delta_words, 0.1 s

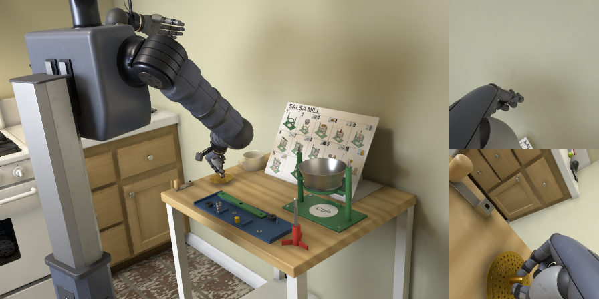R -72 657 1615, 28 94 20, -58 0 82, 1, tips 15 34 125, 16 57 126, 6 44 74, -10 40 66, -22 39 59. L -166 82 1613, 98 19 0, 3 -16 -99, 96, tips 15 12 123, 21 -106 124, 4 -106 125, -13 -107 122, -28 -104 102. Base. Camera 693, -3 33 94, 100 8 0

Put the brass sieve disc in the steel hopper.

R right 8 up 39 near 8 cw 6 close 1t501510497i502491497m501500497r500500498l501500497 L near 1t500500500 B500500500
